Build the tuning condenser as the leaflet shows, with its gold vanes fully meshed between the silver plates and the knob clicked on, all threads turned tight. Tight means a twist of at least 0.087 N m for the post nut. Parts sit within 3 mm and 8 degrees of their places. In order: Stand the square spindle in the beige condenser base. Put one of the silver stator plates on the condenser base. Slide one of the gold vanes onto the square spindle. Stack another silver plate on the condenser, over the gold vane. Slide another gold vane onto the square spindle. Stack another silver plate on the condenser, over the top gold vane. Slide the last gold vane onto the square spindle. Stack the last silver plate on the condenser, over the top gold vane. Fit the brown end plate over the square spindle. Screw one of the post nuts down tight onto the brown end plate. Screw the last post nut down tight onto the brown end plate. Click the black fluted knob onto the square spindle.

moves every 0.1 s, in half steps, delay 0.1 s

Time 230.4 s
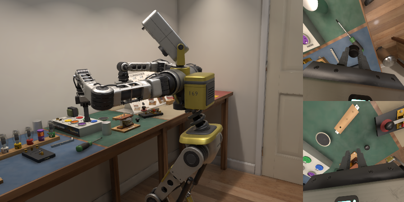C512 R455588682499600500594500535020e518539717 L419587578500600499523499403027e448548514

R504496580 L563500614502502499500
R503498549 L563500614
R501500522 L563500614
L563500612
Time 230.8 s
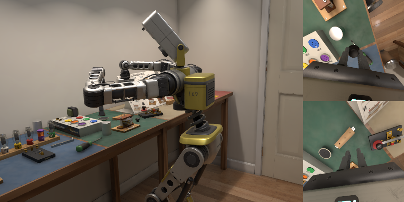C512 R456587700499600500594500535020e525540721 L433587602500600499521499402027e437549533

R498500501e500502500 L563500614500502500500e477488616
Re497498499 L563502612e487470616
L559500605e497476607
L552502593502502499500e505488597
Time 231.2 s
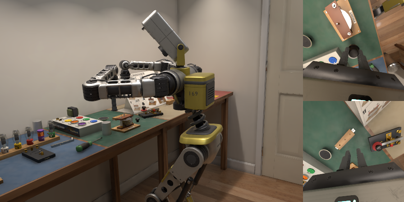C512 R456587701499600501594500535020e525540721 L446587627500600499521499402027e432546558

L538516568e507506572
L525528544e505516544
L511532519e503518516
R500500500499500498500 L503526505e500510504
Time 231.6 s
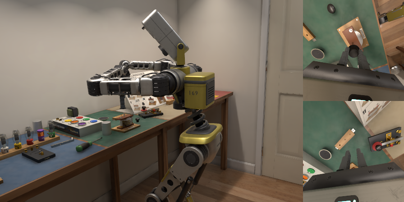C512 R456587700499600501594500535020e525539721 L455590642500600499520499402027e433546575

R500498500 L500514500
hold
hold
hold
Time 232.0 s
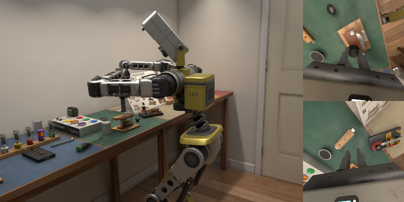C512 R456587700500600500594500535020e524540721 L456594643500600499520499402027e433547575

L499506498
L501514497
L501516497
L502512499501500502500
L500506500
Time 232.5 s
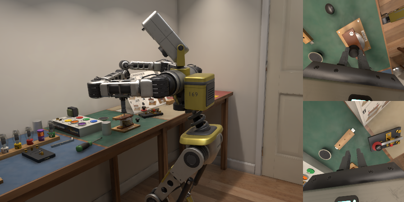C512 R456587700500600500594500535020e524540721 L456596642500600499520499402027e433549575

hold
hold
hold
L500508500
L500516500
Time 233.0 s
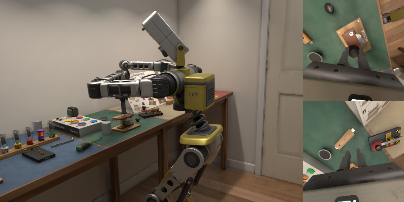C512 R456587700500600500594500535020e524540721 L456597642500600500520500402027e433549575

L500524500
L500526500
L500530500
L500538500
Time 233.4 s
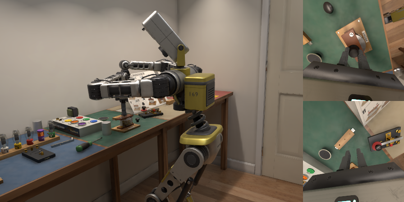C512 R456586700500600500594500535020e524540721 L456599643499600500520501402027e433550575

L499538498499500498500
hold
hold
hold
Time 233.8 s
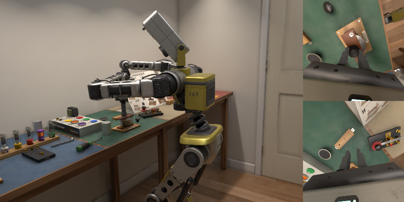C512 R456587700500600500594500535020e524540721 L456599643499600501520501402027e433551574

L500552500
L500562500
R496502502 L500566500
R495506504 L495504503499500498500
hold
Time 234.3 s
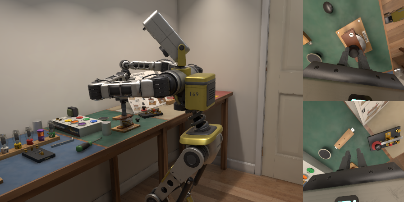C512 R456586700500600501594500535020e524540721 L456600643499600501520501402027e433551575

L497504503
hold
hold
hold
